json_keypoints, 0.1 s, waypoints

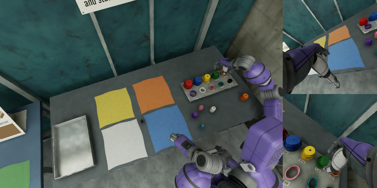R 654 -342 87, 0 0 -100, 95 -30 0, 52, tips 15 13 124, 24 80 125, 6 80 125, -10 40 66. L 451 236 176, 0 0 -100, -100 0 0, 96, tips 15 12 123, 21 -106 124, 4 -106 125, -13 -107 122. Base. Camera 440 429 989, 41 -23 -88, -61 -79 -8
{"right": {"points": [653.7, -341.9, 207.3, 619.7, -331.2, 87.3, 688.1, -352.9, 87.4], "thumb": [14.9, 13.4, 124.2], "index": [24.1, 80.2, 125.0], "middle": [6.4, 80.1, 125.3], "ring": [-9.7, 40.2, 65.5]}, "left": {"points": [451.0, 236.4, 295.8, 393.1, 236.2, 175.8, 509.1, 236.2, 175.9], "thumb": [15.0, 12.0, 123.1], "index": [21.1, -105.7, 124.2], "middle": [4.0, -106.2, 125.3], "ring": [-12.6, -106.9, 121.5]}, "base": [0.0, 0.0, 0.000]}

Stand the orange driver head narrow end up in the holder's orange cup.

{"right": {"points": [613.9, -344.0, 214.0, 579.5, -333.5, 94.0, 648.3, -354.7, 94.0], "thumb": [14.9, 14.0, 124.7], "index": [23.2, 79.4, 125.0], "middle": [6.4, 80.2, 125.3], "ring": [-9.8, 40.4, 64.9]}, "left": {"points": [450.8, 236.3, 295.9, 393.0, 236.1, 175.8, 509.0, 236.0, 175.9]}, "base": [-0.2, -0.1, 0.000]}
